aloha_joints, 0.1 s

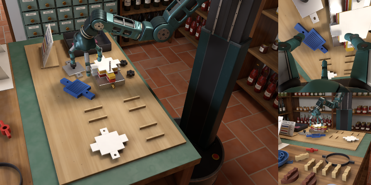R joints 32 33 77 -18 -75 -152, 515 -312 131, -1 1 -100, -49 87 1, 120, tips 0 -68 152, 59 34 153, -59 34 153. Torso joints 781. Base. Camera 1082 557 856, -55 -52 -65, -72 69 6
[0.559, 0.576, 1.337, -0.323, -1.300, -2.661, 0.81, 0.000, -0.068, 0.152, 0.059, 0.034, 0.153, -0.059, 0.034, 0.153, 0.781, 0.000, 0.000, 0.000]

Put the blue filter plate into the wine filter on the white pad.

[0.537, 0.683, 1.121, -0.261, -1.157, -2.734, 0.83, 0.000, -0.069, 0.152, 0.060, 0.035, 0.152, -0.060, 0.035, 0.153, 0.781, 0.000, 0.000, 0.000]
